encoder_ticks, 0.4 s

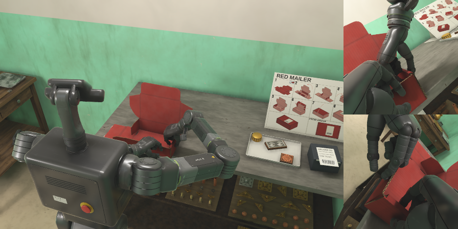R joints 67 42 -73 86 99 -60 -60, 501 -135 888, 14 1 -99, -3 100 1, 4, tips 16 31 124, 17 55 123, 6 45 70, -10 41 62, -21 40 56. L joints 47 21 -86 114 -19 -63 83, 425 -93 896, 46 -36 -81, -77 30 -57, 5, tips 15 -32 124, 16 -60 125, 6 -43 74, -10 -40 66, -21 -39 60. Torso joints 316. Base. Camera -594 -537 1944, 75 28 -60, 33 -94 -3
2810,2525,1217,3029,3173,1360,1367,4,16,31,124,17,55,123,6,45,70,-10,41,62,-21,40,56,2587,2292,1075,3349,1827,1329,2994,5,15,-32,124,16,-60,125,6,-43,74,-10,-40,66,-21,-39,60,316,0,0,2048

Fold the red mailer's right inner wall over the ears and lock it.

2737,2540,1286,2987,3294,1377,1226,9,15,30,125,15,66,126,6,45,73,-10,41,64,-21,40,58,2587,2291,1076,3348,1828,1329,2994,5,15,-32,124,16,-62,126,6,-43,74,-10,-40,66,-21,-40,60,316,0,0,2048
